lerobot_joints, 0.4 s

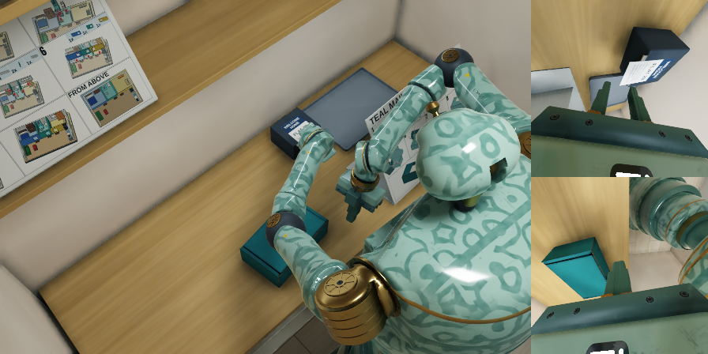R joints 89 26 -111 124 93 -68 17, 287 -27 161, -7 26 -96, -97 -22 1, 0. L joints 57 -6 -72 58 53 -57 -12, 554 -143 117, 45 -45 -77, 88 11 45, 32. Torso joints 463. Base. Camera -163 523 1365, 47 -31 -83, -60 -80 -5
{"right_j1.pos": 88.8, "right_j2.pos": 25.8, "right_j3.pos": -111.5, "right_j4.pos": 124.2, "right_j5.pos": 93.3, "right_j6.pos": -67.9, "right_j7.pos": 16.8, "right_grip.pos": 0, "left_j1.pos": 57.0, "left_j2.pos": -5.6, "left_j3.pos": -72.1, "left_j4.pos": 57.6, "left_j5.pos": 53.1, "left_j6.pos": -56.9, "left_j7.pos": -12.3, "left_grip.pos": 29, "t1.pos": 462.7, "forward.pos": 0.0, "left.pos": 0.0, "turn_left.pos": 0.0}

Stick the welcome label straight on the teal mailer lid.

{"right_j1.pos": 88.7, "right_j2.pos": 25.8, "right_j3.pos": -111.5, "right_j4.pos": 124.1, "right_j5.pos": 93.4, "right_j6.pos": -67.9, "right_j7.pos": 16.7, "right_grip.pos": 0, "left_j1.pos": 51.5, "left_j2.pos": -4.8, "left_j3.pos": -76.3, "left_j4.pos": 54.2, "left_j5.pos": 22.3, "left_j6.pos": -34.2, "left_j7.pos": -11.4, "left_grip.pos": 29, "t1.pos": 462.7, "forward.pos": 0.0, "left.pos": 0.0, "turn_left.pos": 0.0}
